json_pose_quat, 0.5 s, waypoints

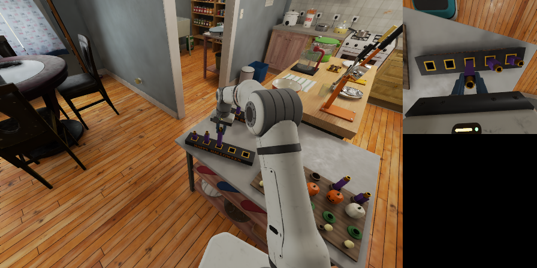R 588 378 155, 1 0 -100, -7 100 0, 23. Base. Camera -4 188 745, 63 33 -71, 46 -89 0
{"arm": {"position": [0.588, 0.378, 0.155], "rotation": [0.003, -0.035, 0.999, 0.002], "gripper": 0.023}, "base": [0.000, 0.000, 0.000]}

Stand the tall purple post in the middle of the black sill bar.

{"arm": {"position": [0.588, 0.378, 0.124], "gripper": 0.000}}
